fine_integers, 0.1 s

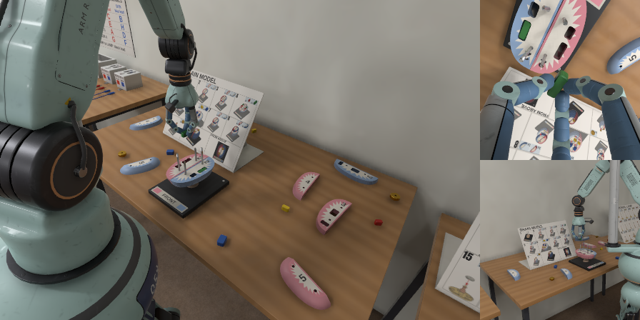R 156 402 194, 0 0 -100, -68 73 0, 11, tips 0 -16 147, 8 8 144, -9 8 144. Base. Camera 208 -329 598, 14 80 -58, 99 -14 4
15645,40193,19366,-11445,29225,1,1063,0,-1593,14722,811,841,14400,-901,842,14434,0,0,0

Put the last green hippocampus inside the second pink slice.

15995,40380,19254,-11460,29259,-9,0,0,-694,14321,563,346,14175,-620,348,14238,-1457,-601,0
